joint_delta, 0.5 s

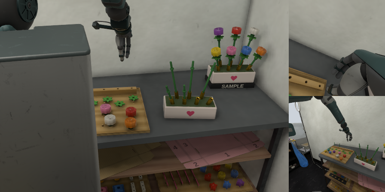R joints 29 65 77 3 -1, 657 -308 194, -5 2 -100, 88 -47 -5, 24, tips 16 27 124, 24 66 125, 7 67 125. Torso joints 936. Base. Camera -433 -96 669, 83 -23 -51, -26 -97 2

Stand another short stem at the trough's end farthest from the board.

R389538502439504499t500500500i500500500m499500500 B500500500
